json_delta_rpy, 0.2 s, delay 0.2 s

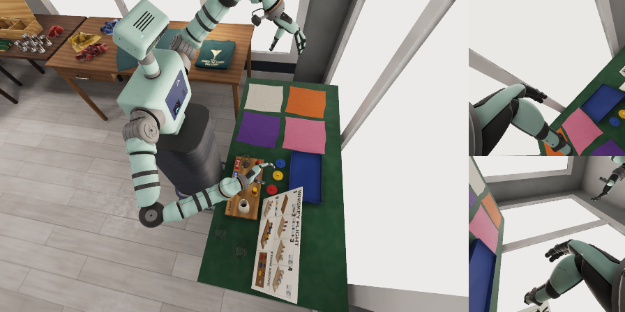R 518 -211 270, 73 24 -64, 29 74 60, 70, tips 13 -2 105, 18 80 106, 4 80 106. L 508 91 660, 0 0 -100, -100 0 0, 81, tips 13 10 103, 18 -89 104, 3 -90 105. Base. Camera 515 -602 1129, -16 46 -87, 97 22 -6

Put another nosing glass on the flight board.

{"right": {"position": {"x": -25.5, "y": -62.0, "z": -20.0}, "rotation": {"roll": 6.0, "pitch": 11.8, "yaw": -17.0}}}
